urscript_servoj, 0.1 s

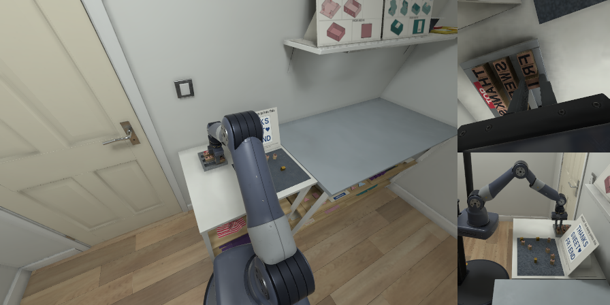R joints -11 56 62 0 58 87, 630 113 47, 6 2 -100, -97 -23 -6, 21. Torso joints 475. Base. Camera 22 141 702, 70 -11 -70, -16 -99 0
servoj([-0.1926, 0.9797, 1.0847, 0.0086, 1.0177, 1.5219])
rq_move(207)
set_torso([0.475])
set_base([0.000, 0.000, 0.0000])

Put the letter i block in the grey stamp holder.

servoj([-0.1904, 1.0206, 1.0272, 0.0061, 1.0820, 1.5212])
rq_move(255)
set_base([0.000, 0.000, -0.0003])
